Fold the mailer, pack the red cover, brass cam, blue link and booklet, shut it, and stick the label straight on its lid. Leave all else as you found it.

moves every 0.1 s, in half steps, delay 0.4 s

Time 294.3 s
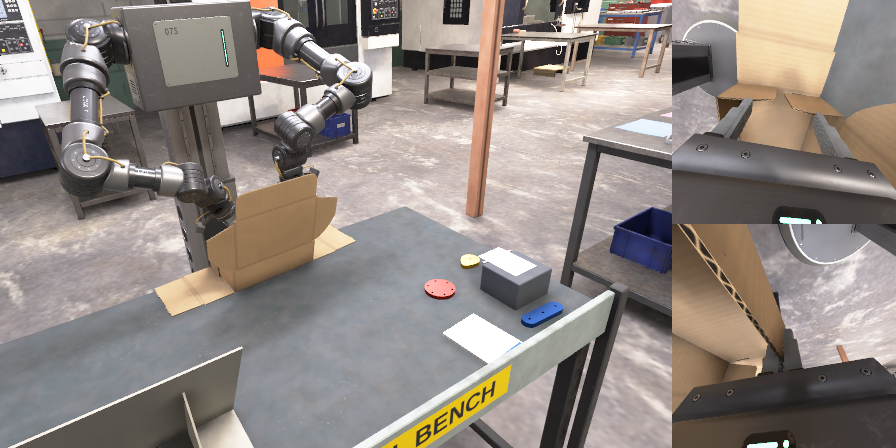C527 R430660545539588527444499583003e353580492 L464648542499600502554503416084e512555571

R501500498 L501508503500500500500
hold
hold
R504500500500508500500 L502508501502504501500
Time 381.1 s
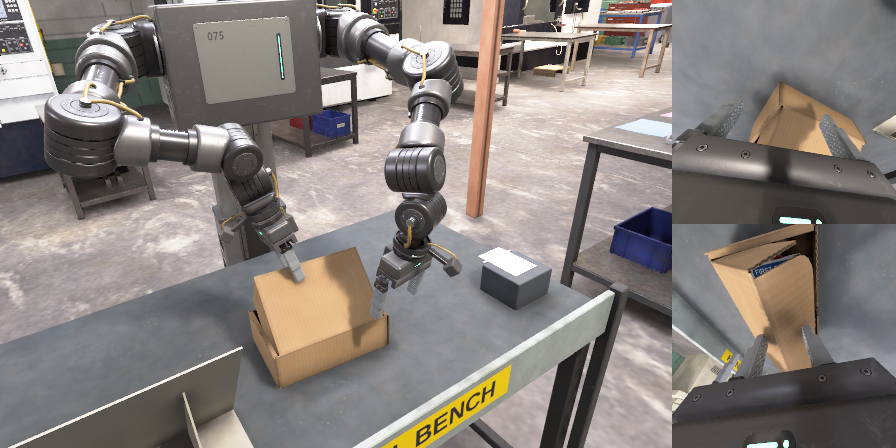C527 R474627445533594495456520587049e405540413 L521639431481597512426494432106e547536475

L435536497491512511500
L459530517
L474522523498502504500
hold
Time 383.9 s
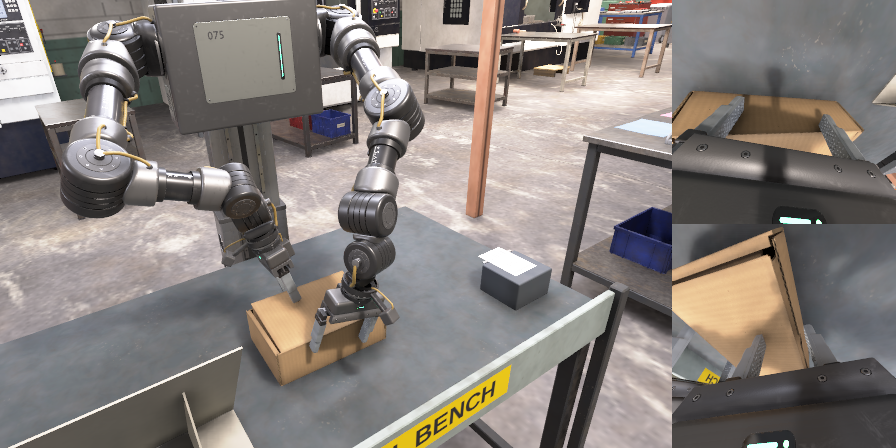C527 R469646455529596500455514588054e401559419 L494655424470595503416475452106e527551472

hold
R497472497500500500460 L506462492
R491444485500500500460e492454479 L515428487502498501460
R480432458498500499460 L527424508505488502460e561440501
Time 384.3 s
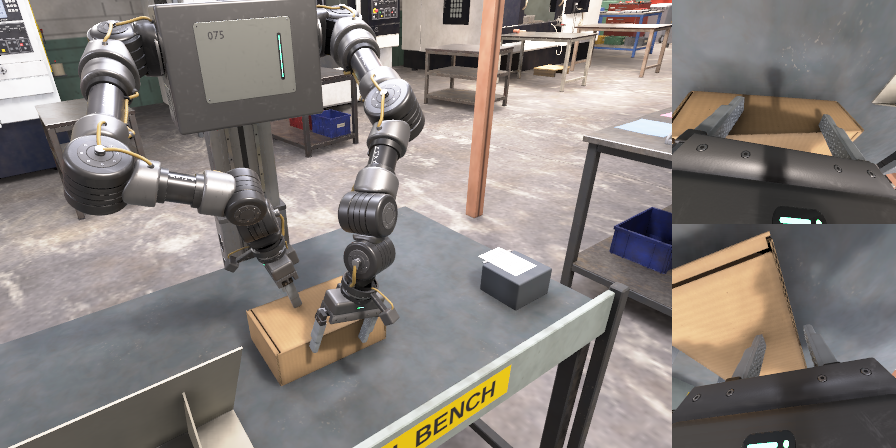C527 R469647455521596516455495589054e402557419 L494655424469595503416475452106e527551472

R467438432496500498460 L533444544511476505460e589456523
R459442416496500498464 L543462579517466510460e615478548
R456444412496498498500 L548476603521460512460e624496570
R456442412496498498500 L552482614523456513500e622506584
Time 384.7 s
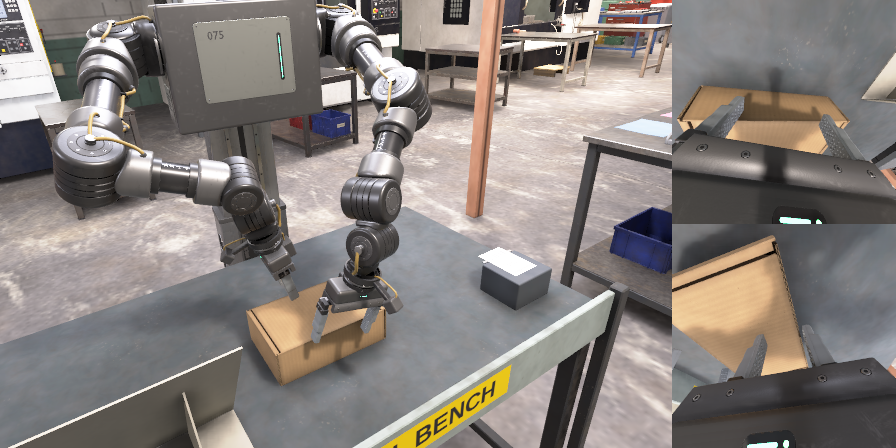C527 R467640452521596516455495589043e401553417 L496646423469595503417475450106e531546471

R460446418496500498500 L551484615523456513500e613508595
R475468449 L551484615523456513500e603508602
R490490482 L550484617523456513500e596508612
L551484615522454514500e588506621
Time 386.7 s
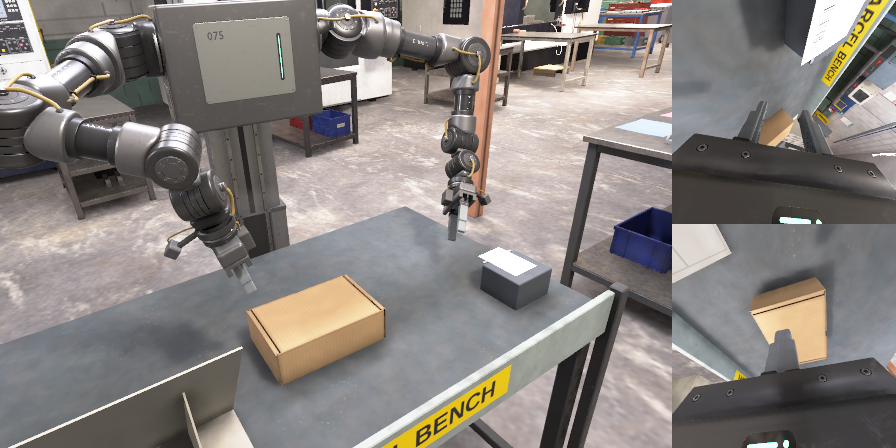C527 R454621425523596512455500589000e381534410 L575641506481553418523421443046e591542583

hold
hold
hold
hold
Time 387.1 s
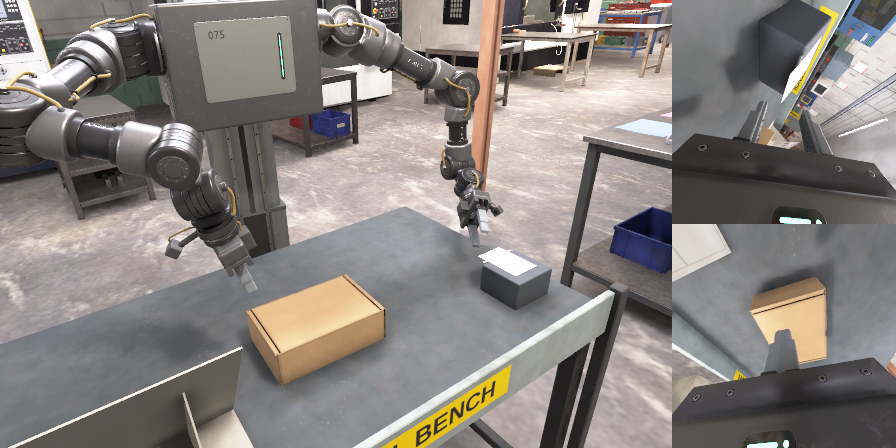C527 R454621425523597512455500589000e381533410 L589646506492531405521408468046e584562579

hold
L499502497
L499502497
hold
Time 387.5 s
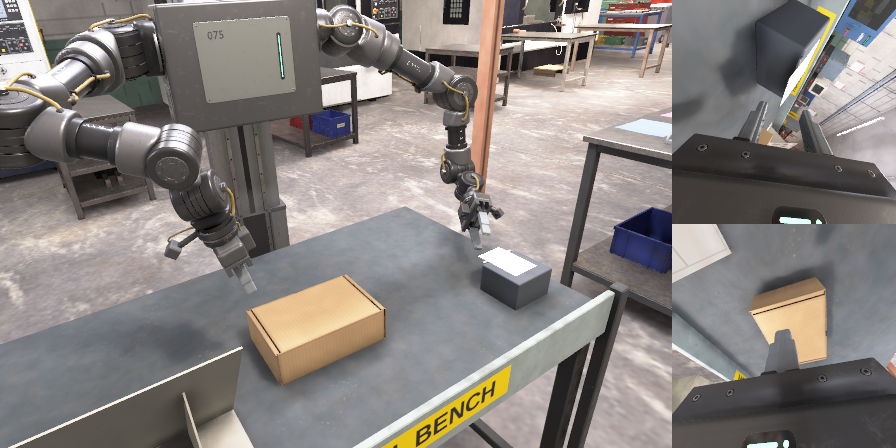C527 R454621425523596512455500589000e381533410 L589646505493530405520407469046e583564578

hold
L505500480
L509502460
L509502451
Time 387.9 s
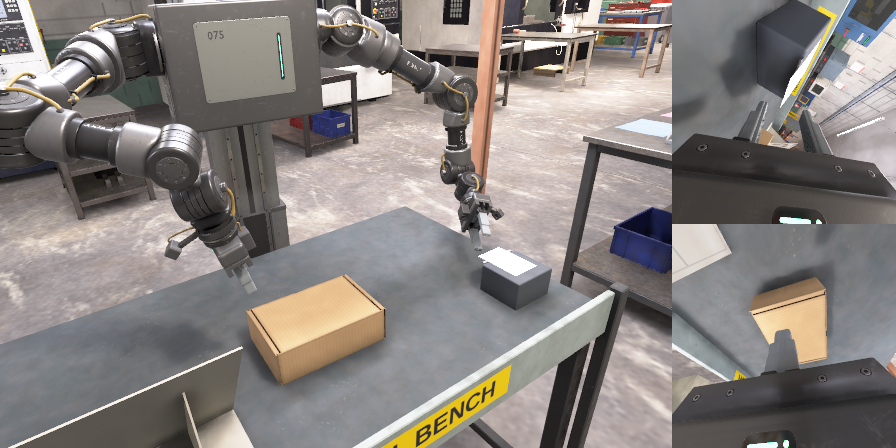C527 R454621425523596512455500589000e381533410 L589646504493530405520407469046e583565578

L507500455
L506498472
L504498491501500498460
L501500503501502498460
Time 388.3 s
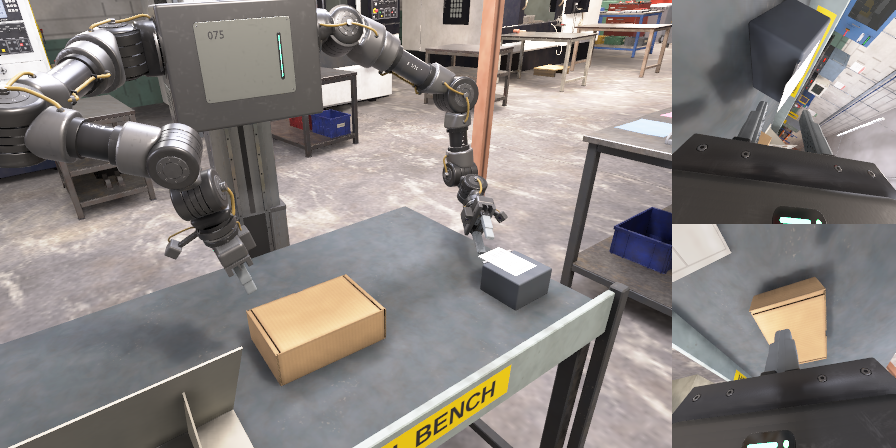C527 R454621425523597512455500589000e381533410 L590647499493530405520407469046e583565576

L499500502500500500460
hold
L498500499500500500469
hold
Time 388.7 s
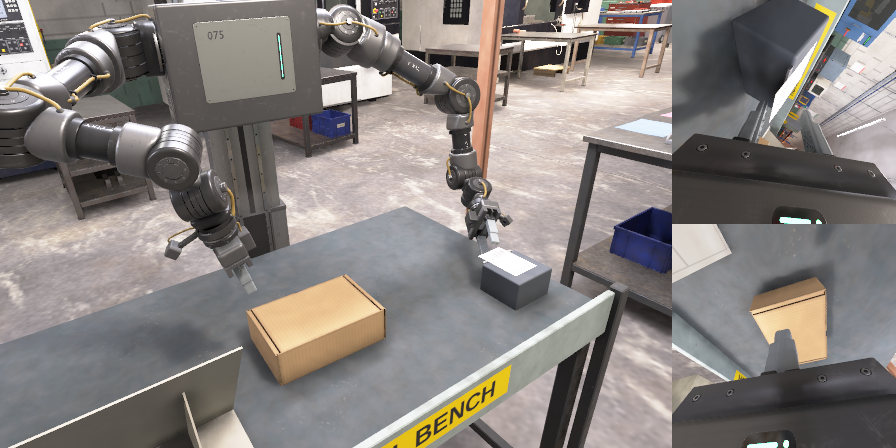C527 R454621425523596512455500589000e381533410 L591647494493531405520407469046e583566573

hold
hold
L503496499502500501500
L504484495506500505500
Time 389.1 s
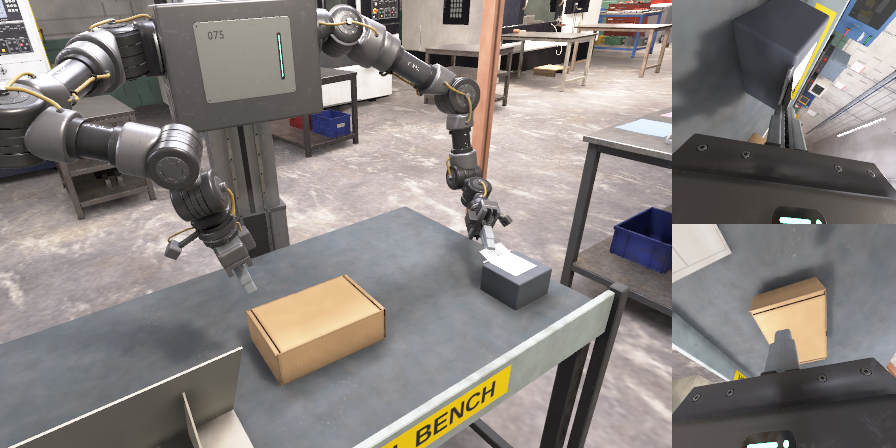C527 R454621425523596512455500589000e381533410 L591647494493530405520407469002e583566573

L507468490512500508500
L511458485514500508500
L509454484514500508500
L507448485508500506500
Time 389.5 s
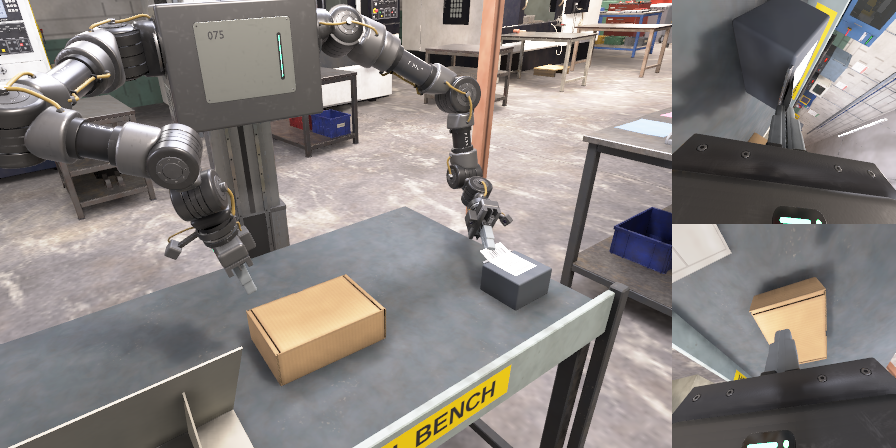C527 R454621425523596512455500589000e381533410 L591646494492532406520408467000e584565573

L504444486503500503500
L490446484
L471452482500502500500
L440466477498504499500
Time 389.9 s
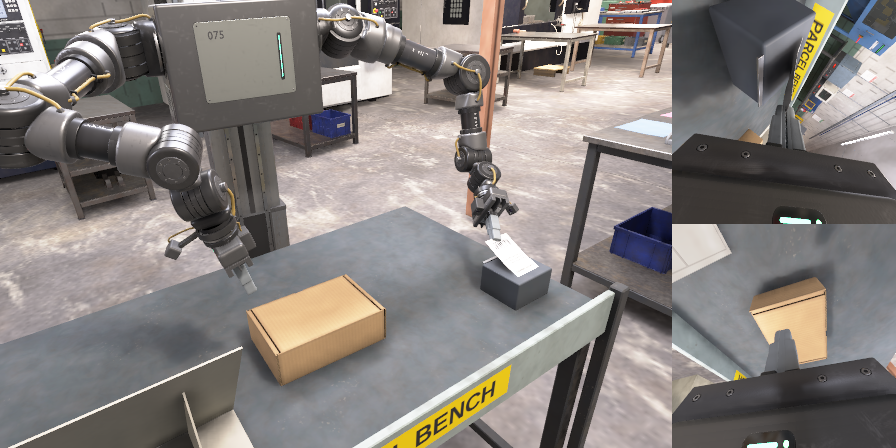C527 R454621425523596512455500589000e381534410 L593637491490540409526413459000e590552575

L410476475496504498500e503496493
L389486474496504498500
L380490470495504498500
L381494468
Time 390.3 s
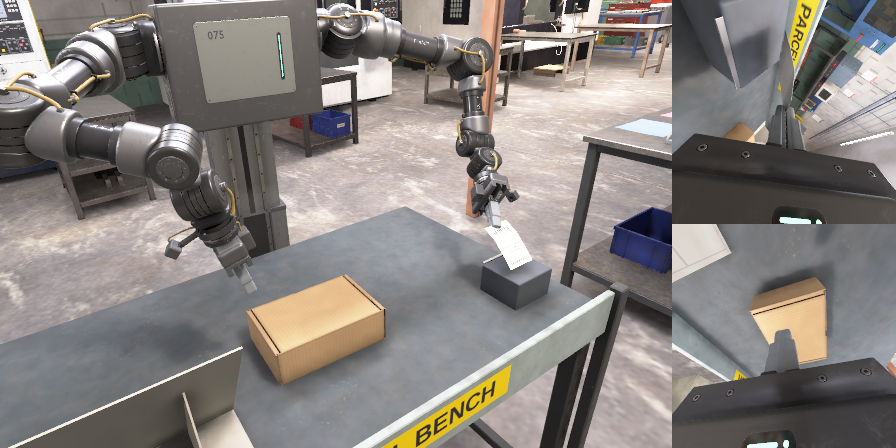C527 R454621425523596512455500589000e381533410 L591628488490540409526413458000e592543579

L385498468496502498500
L392502466
L393506465498502499500e481562450
L395506461e476566443
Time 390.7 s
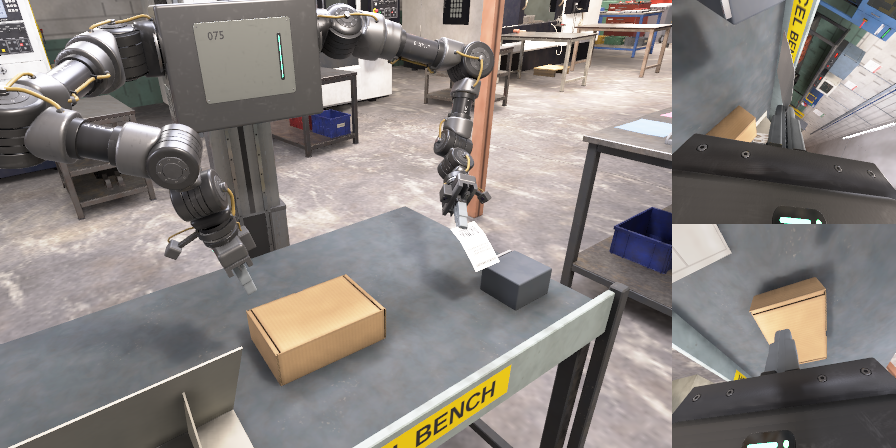C527 R454621425523596512455500589000e381534410 L565624482488538408524411460000e592545576

L396506459e468570444
L397508460498500499500e460574447
L398508463e452576445
L398506463e445576447
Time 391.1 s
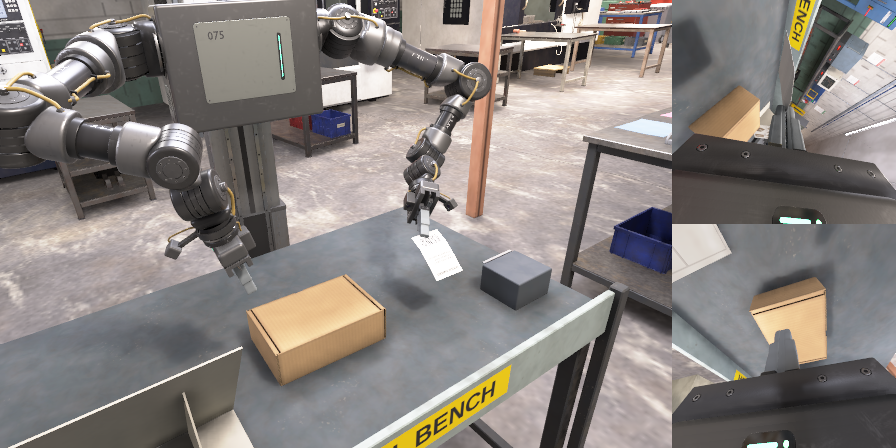C527 R454621425523597512455500589000e381534410 L542625474487537408522410461000e589557568

L398506463e436576447
L397506460498500499500e427574447
L397508460e420570448
L398508463e417564451
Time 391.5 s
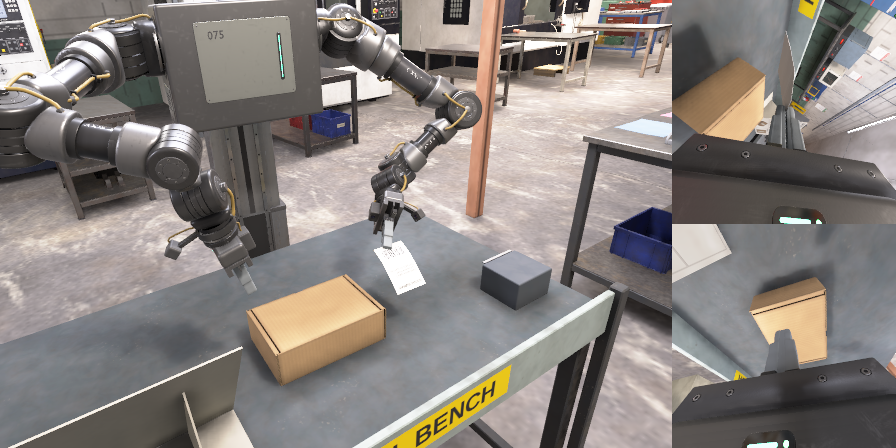C527 R454621425523596512455500589000e381533410 L520626465487536408522410462000e581573556

L398506463e412558451
L397506462498500499500e405554452
L405506463e409544459
L441504480e443524476
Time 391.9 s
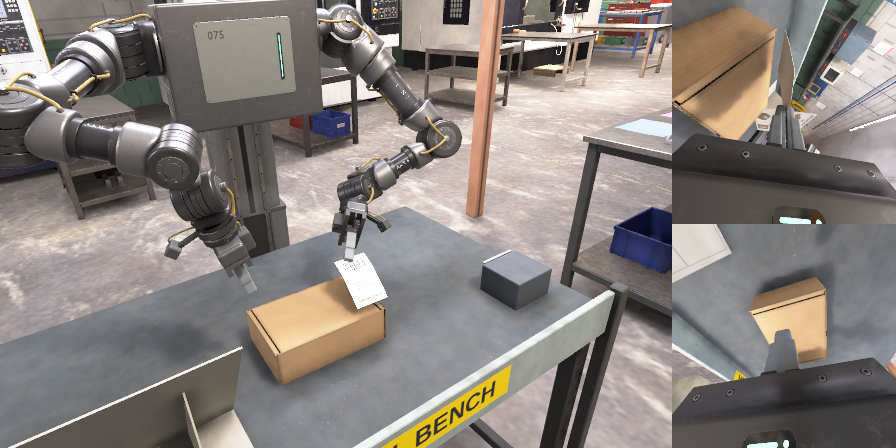C527 R454621425523596512455500589000e381533410 L498628457487535407522410463000e566588545

L479500493
hold
hold
hold
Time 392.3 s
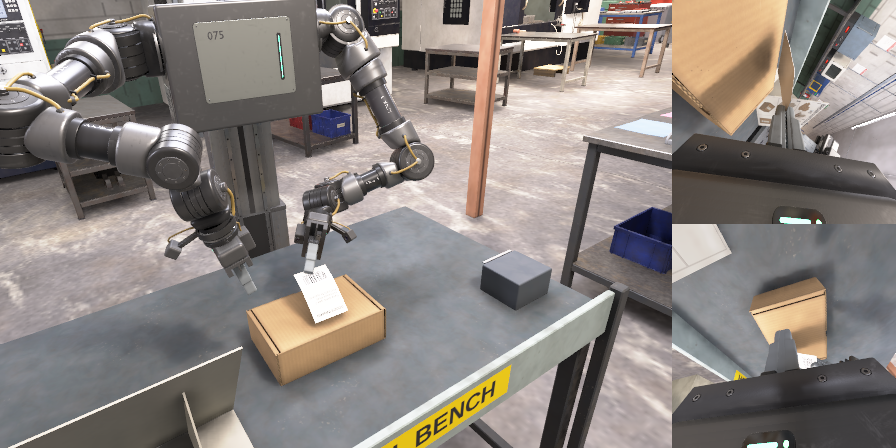C527 R454621425523596512455500589000e381534410 L477629449487534407521409464000e546600535

hold
hold
L499498502
hold
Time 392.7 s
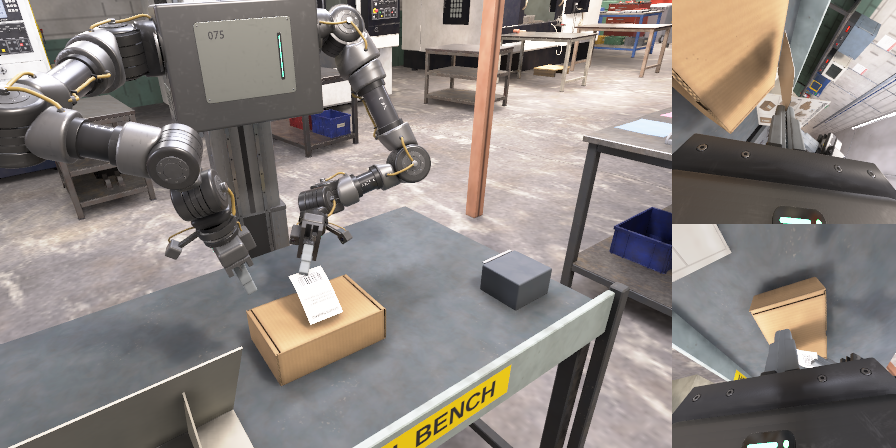C527 R454621425523597512455500589000e381533410 L477629449487534407521409464000e544601534

hold
hold
hold
R539504507492498503500 L500504500
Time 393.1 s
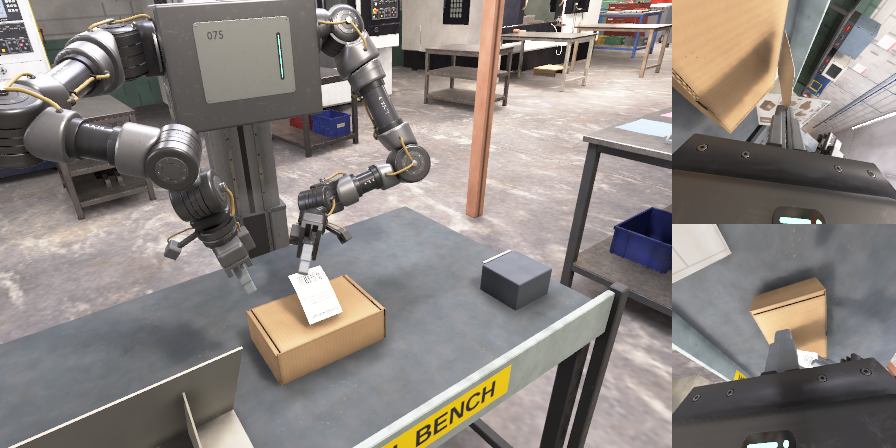C527 R454621425523596512455500589000e381534410 L477629449487534407521409464000e544601534

R577508513487496505500 L500510500
R596510520484496506500 L501512503
R596510520484496506500 L503510503500498500500
R593510518484496506500 L499510502
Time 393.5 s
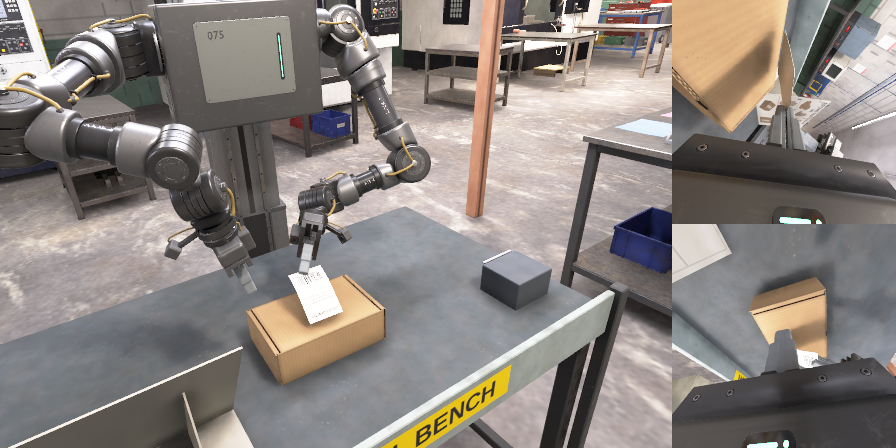C527 R455621425523597511455500589000e381533410 L477629449487534407521409464000e544601534

R585510517485498504500 L496510500
R569514514488498503500 L494514504
R549518509490498502500 L495520506
R526524505 L496524509
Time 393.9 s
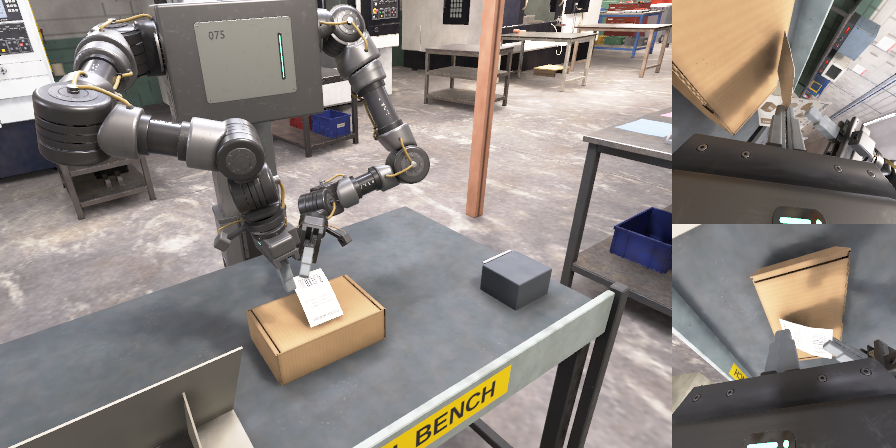C527 R473623428519598503452507587000e403535412 L477631449488534407521409464000e543601534

R508530501e516512509 L493526510
R498536499e502518505 L493528510
R498538499e499526506 L492526507
R498540499e503528508 L496526505
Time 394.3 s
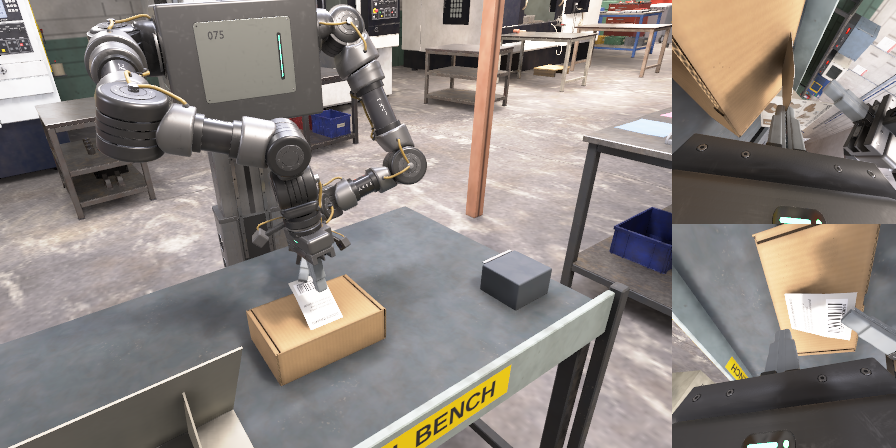C527 R487626431516599494450513586000e422537418 L476634450488535407521409464000e542602535

R502542501 L498522505
R502542501 L500516504
R500540500 L499508502
R497538501
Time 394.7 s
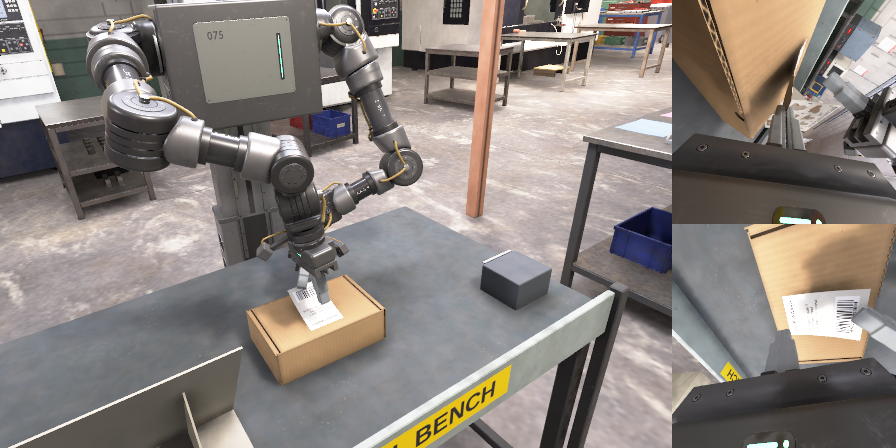C527 R488634431516598494450514586000e424541420 L475640452488534407521409464000e539604537

R500536500 L499500502500500500514
R500524500
hold
L502500501
